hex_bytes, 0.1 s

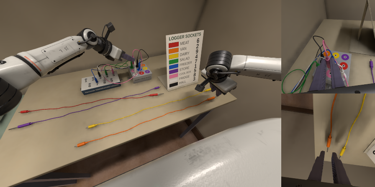R 403 383 340, 56 80 21, -34 -1 94, 21. L -55 306 536, 58 62 53, 68 0 -74, 12. Base. Camera 1303, 0 76 65, 100 0 0

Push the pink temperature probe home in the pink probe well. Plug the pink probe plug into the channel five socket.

800800800800800800D6B7DA7FC817800800800FFF800800800
